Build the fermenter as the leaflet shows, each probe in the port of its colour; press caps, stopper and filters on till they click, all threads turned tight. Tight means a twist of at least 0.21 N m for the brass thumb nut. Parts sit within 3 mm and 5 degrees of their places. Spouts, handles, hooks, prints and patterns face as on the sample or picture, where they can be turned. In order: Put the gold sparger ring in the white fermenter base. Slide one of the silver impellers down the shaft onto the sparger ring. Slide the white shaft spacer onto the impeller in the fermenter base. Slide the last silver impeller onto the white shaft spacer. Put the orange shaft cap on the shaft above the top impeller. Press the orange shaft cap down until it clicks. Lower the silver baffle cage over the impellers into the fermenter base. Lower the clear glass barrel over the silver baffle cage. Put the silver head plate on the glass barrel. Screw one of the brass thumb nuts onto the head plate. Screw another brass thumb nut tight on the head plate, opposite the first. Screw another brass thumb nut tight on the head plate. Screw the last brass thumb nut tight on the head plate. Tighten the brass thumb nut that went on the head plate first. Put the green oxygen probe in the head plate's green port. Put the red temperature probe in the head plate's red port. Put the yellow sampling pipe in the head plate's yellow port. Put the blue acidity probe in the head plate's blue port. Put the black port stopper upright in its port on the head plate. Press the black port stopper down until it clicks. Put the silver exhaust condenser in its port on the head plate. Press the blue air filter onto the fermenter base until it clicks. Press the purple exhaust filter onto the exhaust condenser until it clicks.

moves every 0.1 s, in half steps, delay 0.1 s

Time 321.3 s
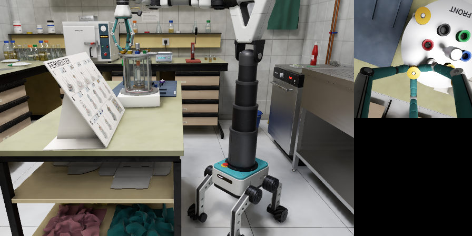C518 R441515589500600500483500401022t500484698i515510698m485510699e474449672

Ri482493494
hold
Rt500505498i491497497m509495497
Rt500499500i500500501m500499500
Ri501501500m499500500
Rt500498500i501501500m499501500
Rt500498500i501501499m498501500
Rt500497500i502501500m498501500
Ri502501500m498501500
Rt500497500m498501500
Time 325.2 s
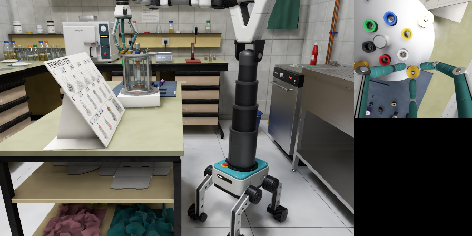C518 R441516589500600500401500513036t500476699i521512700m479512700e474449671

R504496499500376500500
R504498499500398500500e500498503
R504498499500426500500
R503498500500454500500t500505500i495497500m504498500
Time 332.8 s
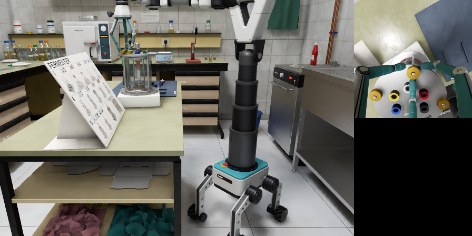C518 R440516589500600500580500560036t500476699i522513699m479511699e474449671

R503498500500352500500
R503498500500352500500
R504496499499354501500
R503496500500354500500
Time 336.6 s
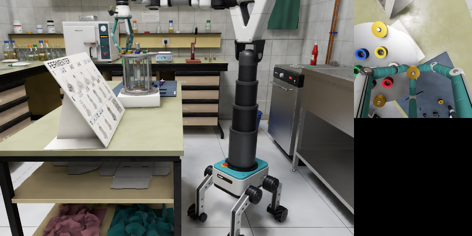C518 R441516589501600500462500592021t500483699i515509699m485508699e474449671

R503496500500648500500
R503496500500648500500
R503496500501648501500
R503496500501648501500i480487491
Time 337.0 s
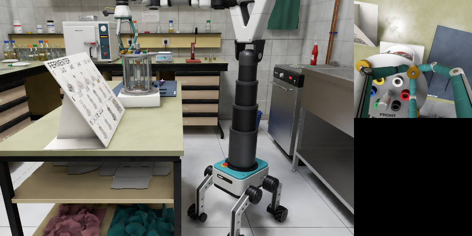C518 R441516589501600500542500591021t500483699i515509699m485508699e474449672

R503496500501648501500e500496503
R503496500500648500500
R503496500500648500500
R503496500500648500500
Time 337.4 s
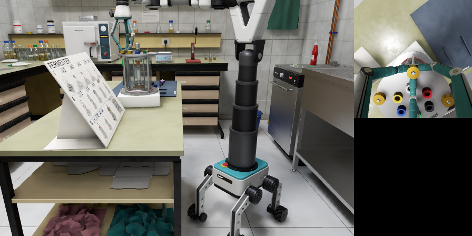C518 R441516589500600500595500531021t500483699i516509699m485508699e474449672

R503496500500648500500
R503496500500648500500
R504496501500648500500e500498503
R504496501500648500500
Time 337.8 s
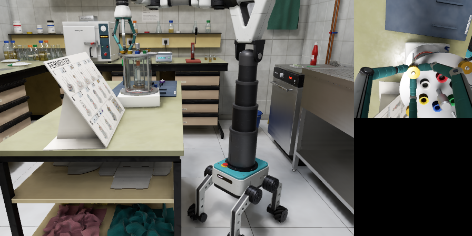C518 R440516589500600500587500451021t500483699i516509699m486509699e474449672

R503496500500646500500
R504496499500632500500
R504496499500616500500
R504496499500586500500
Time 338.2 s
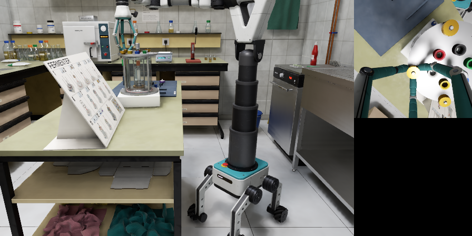C518 R440516589500600500525500403021t500483699i516508699m486509699e474449672

R504496499500560500500
R504496499500532500500
hold
Rt500516495i478489491m519486491
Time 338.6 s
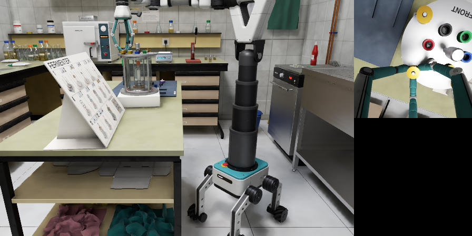C518 R440516589500600500484500401021t500483699i516508699m486509699e474449672

R504496499501502501500
hold
hold
R503496500500500500500
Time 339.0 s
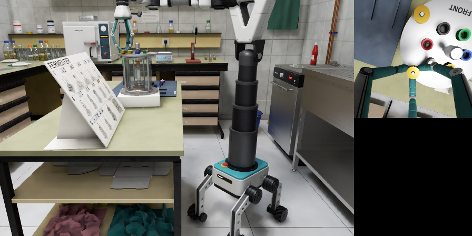C518 R440516589500600500482500402021t500483699i515509699m485507699e474449671

Rt500508497i489494496m511494496
Rt500500499i500500501m501500500
Rt500499500i501500500m499500500
Rt500499500i501501500m499501500
Rt500499500i501501499m498501499
Rt500498500i502501500m498501500
Rt500497500i503501500m497501500
Ri502501500
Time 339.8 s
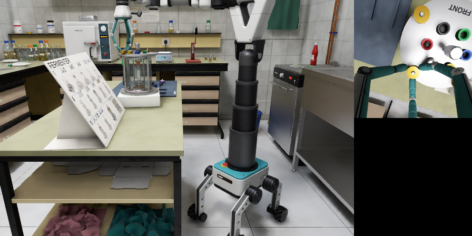C518 R440516589500600500482500402028t500479699i518510699m482509699e474449671

Rm499501500
hold
R504498499500494500500i502502500
R504496499500484500500
R504496499500462500500
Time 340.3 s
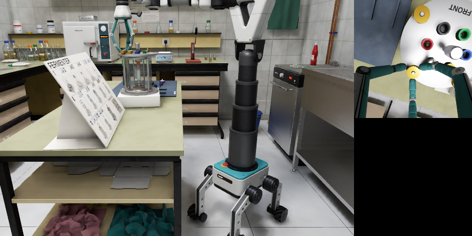C518 R440516589500600500483500402031t500477699i518511698m481510699e474449671

R504496499500434500500i503502501
R506498500500404500500e500496503
R504498501500378500500i503501501
R503498500500360500500i500499500m499501500
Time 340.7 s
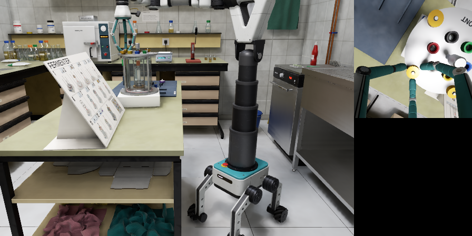C518 R441516589500600500513500401033t500477699i520512699m481510699e474449671

R503496500500352500500t500499500i500499500
R503496500500348500500
R503496500499348501500m499501500
R503498500499348501500t500499501m499501501
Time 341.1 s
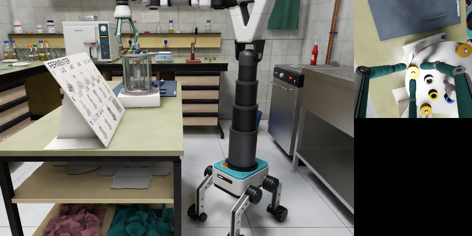C518 R440516589500600500580500440034t500477699i521512699m480511699e474449671

R503498500500348500500e500498503
R504498499500348500500
R504496499500346500500
R506496500500346500500
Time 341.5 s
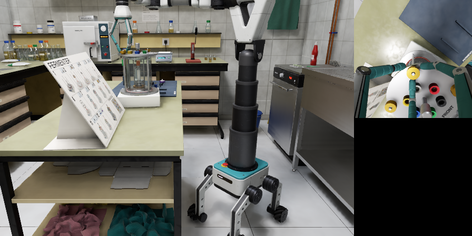C518 R440516589500600500598500520035t500476700i521512699m479509699e474449672

R506498500500346500500m498504501
R503498500499348501500
R501498499500348500500e500496503
R503496500500348500500m500500499
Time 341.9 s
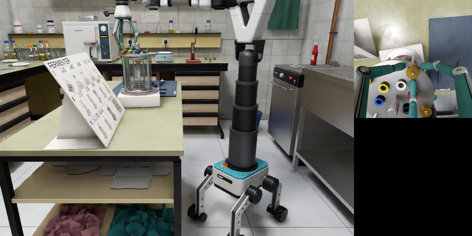C518 R440516589501600500549500587036t500476700i521512699m479513700e474449671

R504496499500348500500
R504496499500348500500
R504498499500346500500
R503498500500346500500
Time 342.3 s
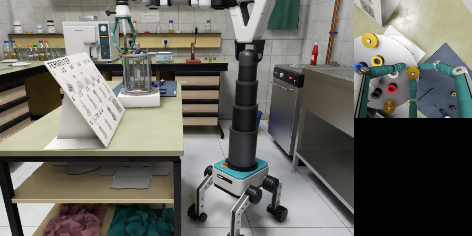C518 R440516589500600500467500594036t500476700i521512699m479513699e473449671

R504498501500348500500
R506496500500356500500
R506496500500368500500t500497500e500496503
R503496500500392500500t500499500
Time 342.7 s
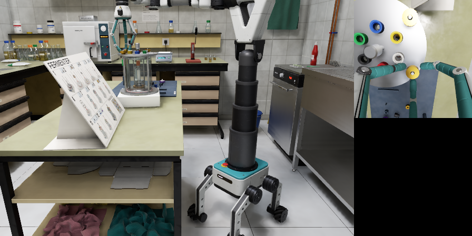C518 R440516589500600500407500538035t500476700i521512699m479513699e473449671

R503498500500422500500
R503498500500452500500t500505500i496498501m503498501
R503498500500476500500
Rt500506500i496498500m504498500
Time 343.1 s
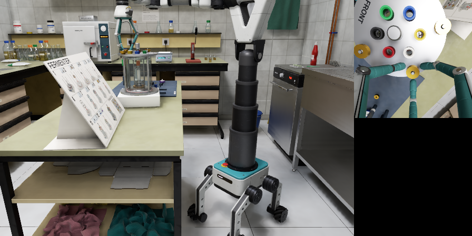C518 R440516589500600500401500487035t500476700i520512699m479512699e474449671

Rt500505500i495497500m505497500
Rt500505499i493496498m507496498
Rt500515494i480489492m518489492
Rt500525490i469482485m529483486
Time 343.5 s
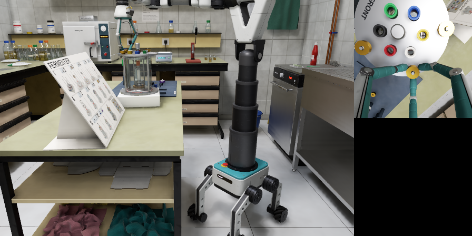C518 R440516589500600500401500483025t500481700i516510700m484510700e474449671

Rt500525489i468481484m529482485
R504496499500506500500t500522492i473482487m525484489
R504494499500514500500t500518494i478484490m519487492
R504494499500532500500
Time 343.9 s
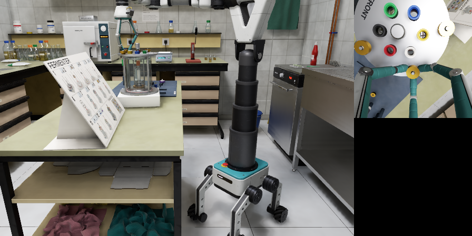C518 R440516589500600501401500484021t500482698i514510699m487509698e474449671

R504494499500556500500
R504496499500584500500t500518494i478484490
R504496499500608500500
R504496499500626500500
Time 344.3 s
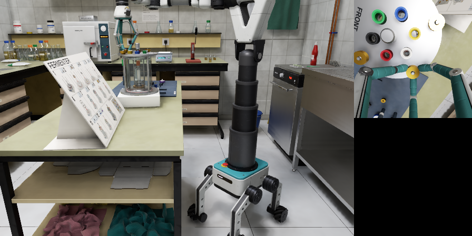C518 R440516589500600500400500510022t500482698i514510699m486509698e474449671

R504496499500636500500
R504496499500640500500t500519494i477482489m521486491e500498503
R504496499501642501500t500522492i474480486m525484488
R501496499501642501500t500524491i471478485m528482487
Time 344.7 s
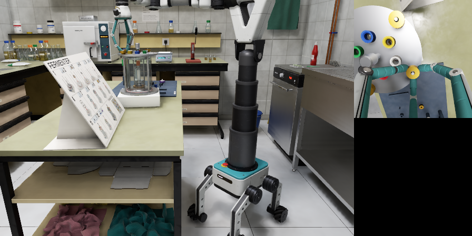C518 R441516589501600500432500573022t500482698i514510699m486509698e474449671

R501496499501642501500t500526490i469477483m529481485
R501496499499640501500
R501496499499640501500
R501496499499640501500e502498507
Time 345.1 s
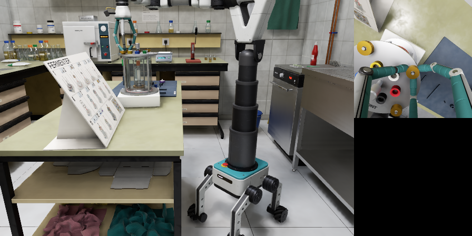C518 R441516589501600500504500600021t500482698i514510699m486509698e474449671

R501496499500640500500
R501496499500632500500
R501496499500618500500i470476483m529480485
R500496500501594501500
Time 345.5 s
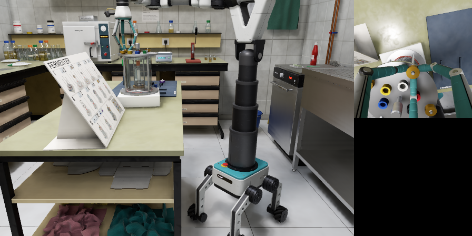C518 R441517589501600500572500569021t500483698i514510699m487509698e474449672

R500496500501568501500
R500496500501542501500
R501496501500522500500
Rt500525491i469476483m528479486
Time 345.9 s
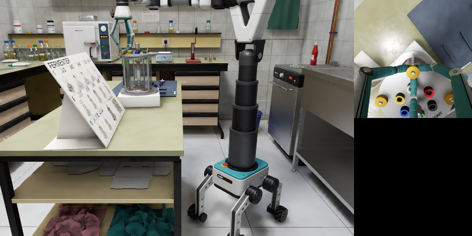C518 R441517589500600500595500531021t500483698i515509699m487509698e474449671

hold
hold
R501496501500510500500
R501496501500520500500
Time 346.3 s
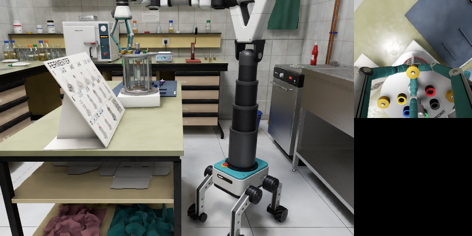C518 R441517589501600500596500527021t500482698i515509699m487509698e474449671

R501496501500538500500
R501496501500552503500i469476483m526479486
R501496501500552503500
R501496501501544501500
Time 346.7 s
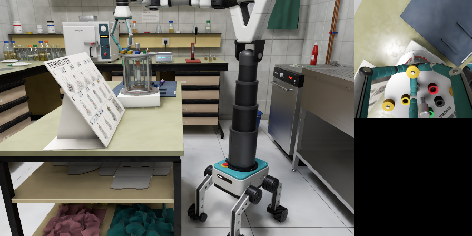C518 R441517589501600500599499510021t500482698i515508699m487509698e474450672

R500496503500526500500
Ri468479483m525476486
hold
Ri467480483m524474486
